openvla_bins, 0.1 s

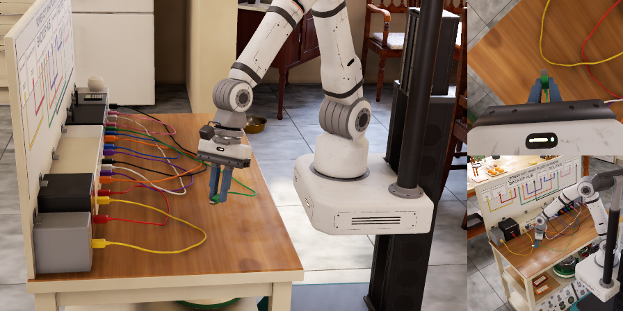R -34 89 1480, -15 98 13, -90 -19 40, 14. Base. Camera 1471, 3 -93 -37

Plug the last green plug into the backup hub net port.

114 125 133 128 141 133 0 128 128 128
